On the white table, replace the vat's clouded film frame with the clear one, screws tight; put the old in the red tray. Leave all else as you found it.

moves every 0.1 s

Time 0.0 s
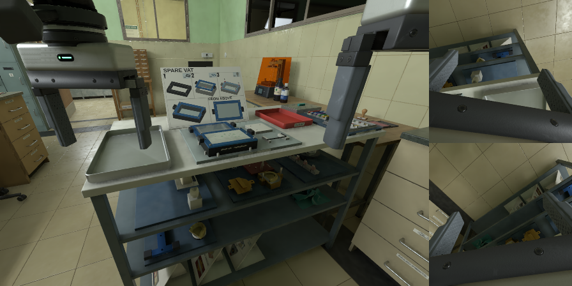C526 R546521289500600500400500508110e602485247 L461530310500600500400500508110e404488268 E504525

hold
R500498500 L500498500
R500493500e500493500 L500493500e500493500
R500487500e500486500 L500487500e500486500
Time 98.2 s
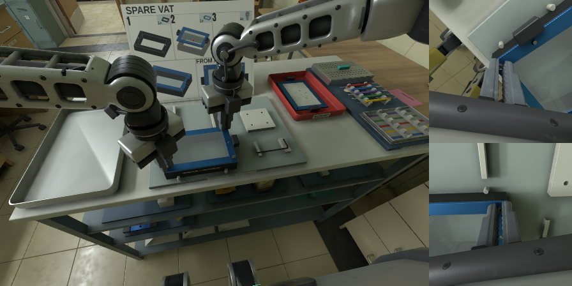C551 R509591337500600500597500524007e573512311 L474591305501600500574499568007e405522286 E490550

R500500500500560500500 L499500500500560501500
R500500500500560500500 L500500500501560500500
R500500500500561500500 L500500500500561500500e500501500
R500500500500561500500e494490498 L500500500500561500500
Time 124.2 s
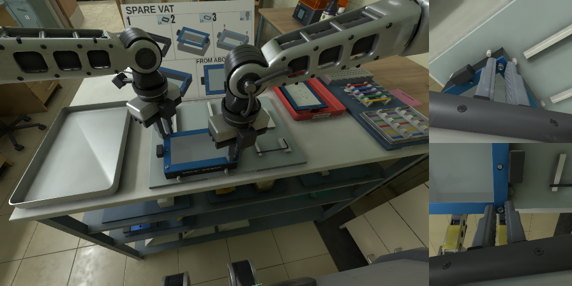C551 R514591312500600500588500548014e582514309 L469591331500600501550499586014e411522290 E490550

R500500500500440500500 L500500500500440499500e501495500
R500500500500440500500 L500500500499439500500
R500500500500439500500e501501500 L500500500499439500500
R500500500500439500500 L500500500500440500500
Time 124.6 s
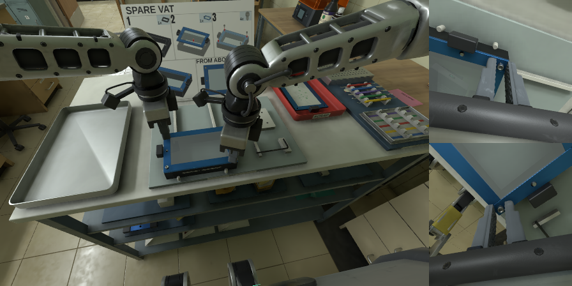C551 R514591312500600500517500598014e583516309 L469591331500600500464500593014e412521290 E490550

R500500500500440500500 L500500500500440500500e502493500
R500500500500440500500 L500500500500440500500
R500500500500440500500e501501500 L500500500500440500500
R500500500499440500500 L500500500500439500500
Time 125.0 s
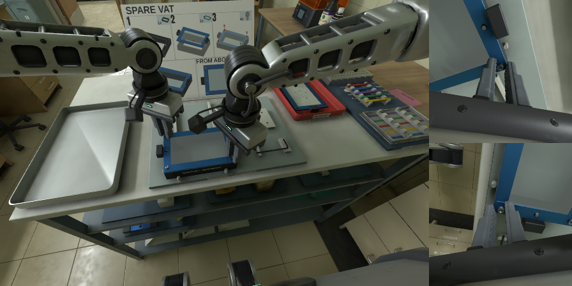C551 R514591312500600500434500575014e583517309 L469591331499600500405499530014e413519290 E490550

R500500500499439500500 L500499500500439500500e502494500
R500500500500439500500 L500500500500440500500
R500500500500440500500 L500500500500440500500e502494500
R500500500500440500500 L500500500499439499500
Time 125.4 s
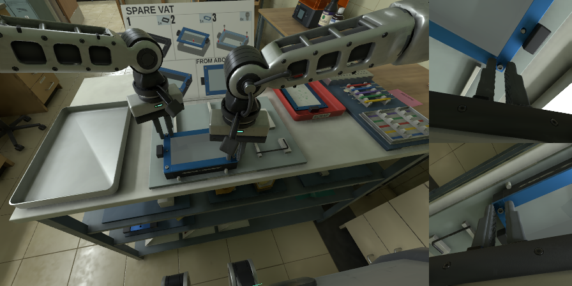C551 R514591312500600500400500495014e583518309 L469591331499600500417499444014e414517290 E490550

R500500500500440500500e500500500 L500500500500439499500e501493499
R500500500500439500500 L500500500500440500500
R500499500500447500486 L500500499500448500486
R500500500500489500500 L500500500500489500500
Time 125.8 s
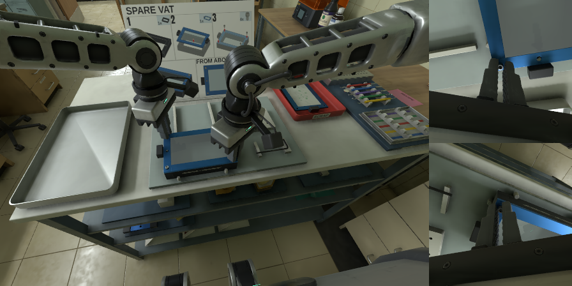C551 R514591312500600500432500427006e584519309 L469591331500600500479500402007e414515290 E490550

R500500500500534500500e499497500 L500500500500534500500e500502500
R500500500500556500500 L500500500500557500500
R500500500500561500500 L500500500500561500500
R500500500500561500500e499497500 L500500500500560500500e498505500
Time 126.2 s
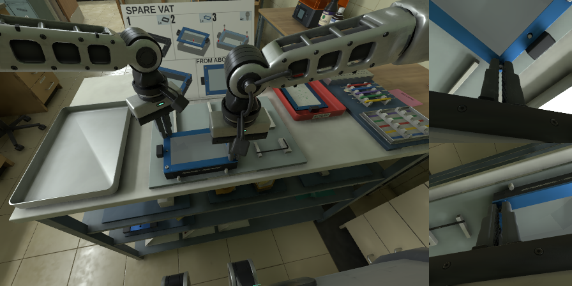C551 R514591312500600500401500488006e584518309 L469591331500600499421500438006e413517290 E490550

R500500500500561500500 L500500500500560500500
R500500500500560500500 L500500500500561500500
R500500500500560500500e499497500 L499500500500561500500e499505500
R500500500500561500500 L499500500500560500500
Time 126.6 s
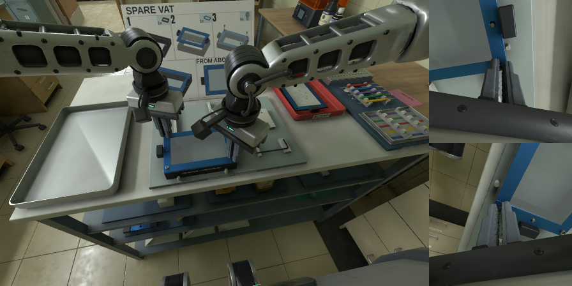C551 R514591312500600500437500577006e583517309 L469591331500600500406500534006e413519290 E490550

R500500500500561500500 L499500500500560500500e499503500
R500500500500560500500 L500500500500560500500
R500500500500560500500e499495500 L500500500501561500500e499503499
R500500500500560500500 L500500500501561500500
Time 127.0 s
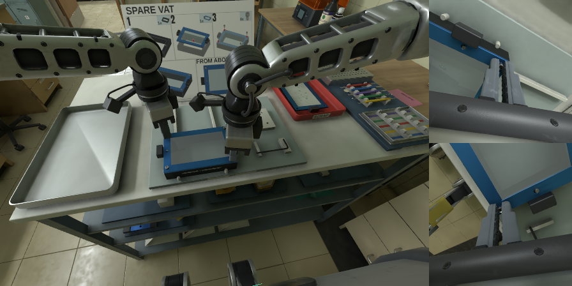C551 R514591312499600500521500598006e583516309 L469591331500600500468500595006e412521290 E490550

R500500499500561499500 L500500500500560500500
R500500499500561500500 L500500500500560500500e498502499
R500500499500560500500e500494499 L500500500501560500500
R500500499500560500500 L500500500501561500500
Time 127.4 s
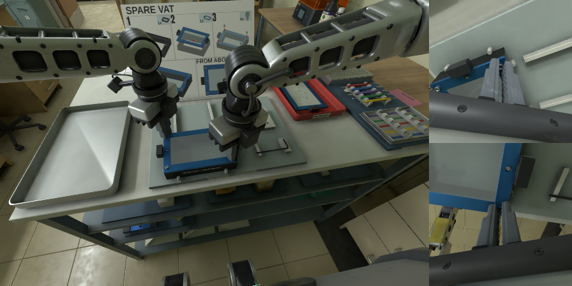C551 R514591312500600501590500544006e583514308 L469591331500600501554499584006e411522290 E490550

R500500499499560500500 L500500500500561500500
R500500499499561500500 L500500500500560500500e501502501
R500500499500561500500 L500500500500560500500
R500500499500560500500e497496500 L500500500501561500500
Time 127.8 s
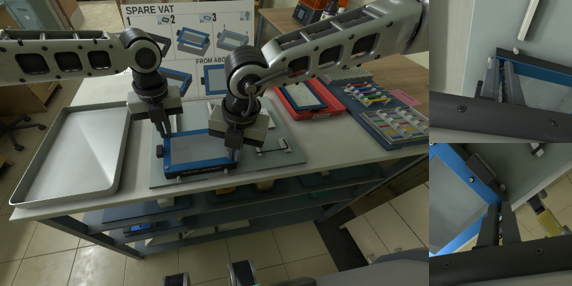C551 R514591312500600501590500457006e582513308 L469591331500600500599500510006e411524290 E490550

R500500499500560500500 L500500500501561500500
R500500499499561500500e498495499 L500500500500560500500e499502501
R500500499499557500500 L500500500500556500500
R500500499500535500500 L500500500500536500500
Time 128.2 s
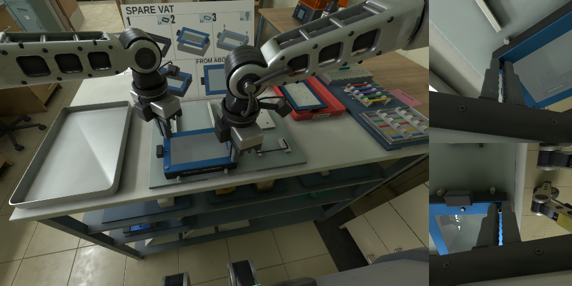C551 R514591312500600500529500404006e581511308 L469591331500600500575500433006e411525290 E490550

R500500499500513500500
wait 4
L500501500
hold
hold
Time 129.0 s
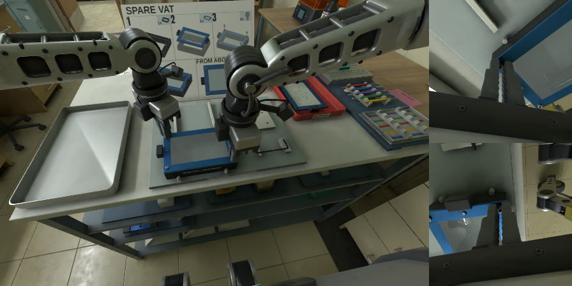C551 R514591312500600500524500403006e581511308 L469591331500600500572500430006e411525290 E490550

R500500499500474500510 L500501500500475500510e499497499
R500500499500449500508 L500501500500450500508
R500500500500440500500 L500501500500441500500e502497501
R500500501500440500500 L500500500500440500500
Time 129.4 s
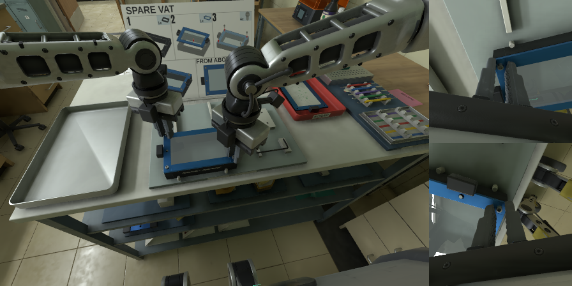C551 R514591312500600500566500425014e582513308 L469591331500600500595500470014e411524290 E490550

R500500501500440500500e501502500 L500500500500440500500
R500500500500439500500 L500500500500440500500e501495500
R499500500500439500500 L500500500500439500500
R500500500500440500500 L500500500500439500500
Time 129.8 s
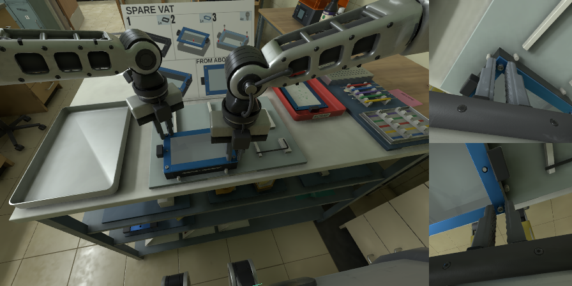C551 R514591312500600500599500516014e582514309 L469591331500600501576500565014e411523290 E490550

R500500500500440500500 L500500500500440500500e501496500
R500500500500439500500 L500500500500440500500
R500500500500439500500e500501500 L500500500500439500500
R500500501500440500500 L500500500500439500500
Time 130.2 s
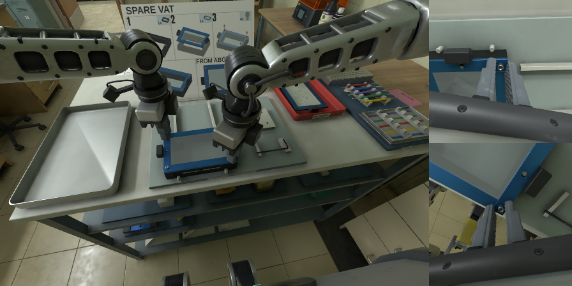C551 R514591312500600500549500587014e583515309 L469591331500600501497499600014e412522290 E490550

R500500500500440500500 L500500500500440500500e502493500
R500500500500440500500 L500500500500440500500
R500500500500439500500 L500500500500439500500
R500500500500439500500e500501500 L500500500500439499500e501496500
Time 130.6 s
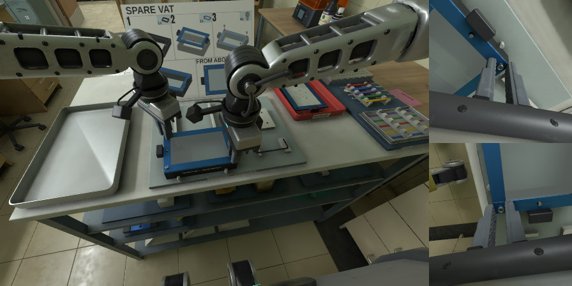C551 R514591312500600500463500593014e583517309 L469591331499600500420499560014e412520290 E490550

R500500500500440500500 L500500500500440499500
R500500500500440500500 L500499500500440500500
R500500500500439500500e500501500 L500500500499440500500e502495500
R500500500500439500500 L500500500500440500500
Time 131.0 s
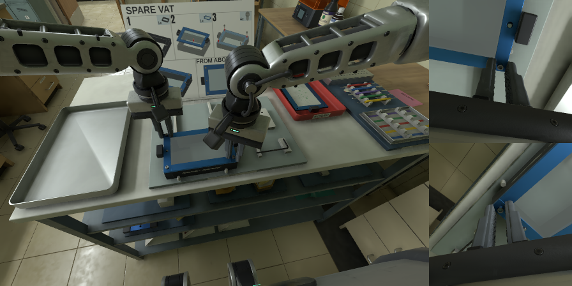C551 R514591312500600500404500528014e584517309 L469591331499600499403499475014e413518290 E490550

R500500500500440500500 L500500500500439500500
R500500500500440499500 L500500499500439500500e502494500
R500500500500440499500 L500500500500440500500
R500500500500448500486 L500500500500448500486
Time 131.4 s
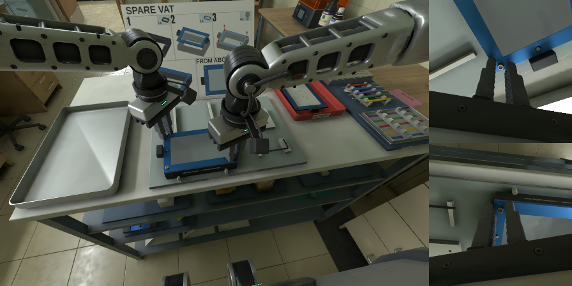C551 R514591312500600500418500443014e583519309 L469591331500600500459499409014e414516290 E490550

R500500500500489500500e500498500 L500500500500489500500e500497499
R500500500500534500500 L500500500500534500500
R500500500500556500500 L500500500500557500500
R500500500500560500500e500497500 L500500500500561500500e498505500
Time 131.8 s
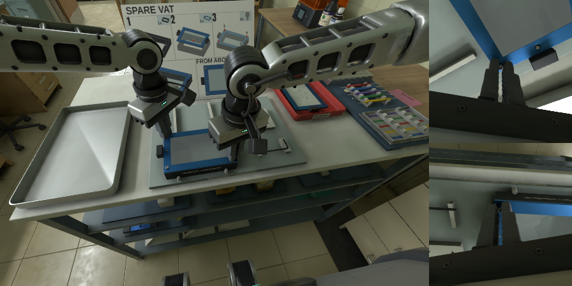C551 R514591312500600500406500466006e584519309 L469591331500600499437499422007e414517290 E490550

R500500500500561500500 L500500500500560500500
R500500500500561500500 L500500500500560500500
R500500500500560500500e500497499 L500500500500560500500e498504500
R500500500500560500500 L500500500500561500500
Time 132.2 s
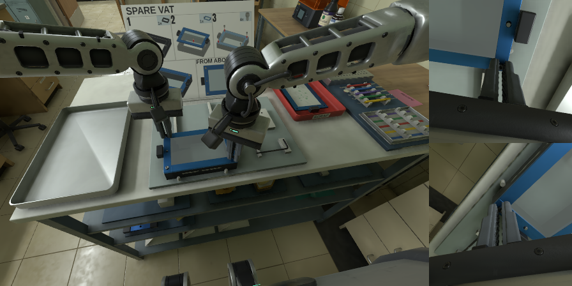C551 R514591312500600500415500552006e583517309 L469591331499600500400499500007e413519290 E490550

R500500500500561500500 L500500500500561500500
R500500500500561500500e499497500 L500500500500560500500e498503499
R500500500500560500500 L499500500500560500500
R500500500500560500500 L499500500500560500500
